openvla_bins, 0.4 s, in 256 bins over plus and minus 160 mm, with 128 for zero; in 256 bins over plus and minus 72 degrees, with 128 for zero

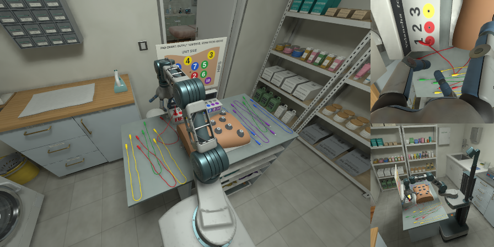R -116 -102 861, -1 70 71, -42 64 -64, 19, tips 0 -19 157, 123 0 139, 0 19 158, -123 0 139. Base. Camera 1570, 0 -70 -71

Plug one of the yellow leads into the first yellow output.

67 175 130 128 154 154 30 128 128 128 128 128 128 128 128 128 128 128 128 128 128 128
